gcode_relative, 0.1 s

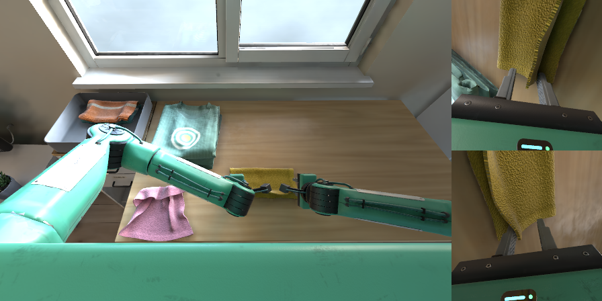R 442 -271 781, 57 0 -82, 82 0 57, 36. L 440 -37 784, 57 0 -82, -82 -1 -57, 36. Base. Head 0 54. Camera 127 -2 1455, 58 0 -81, 0 -100 0

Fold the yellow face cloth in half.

T1 G91 G1 X-0.8 Y0.2 Z0.5 A0.0 B1.5 C0.0 S35.6
T2 G91 G1 X-0.8 Y0.1 Z0.1 A0.0 B1.5 C0.0 S36.4
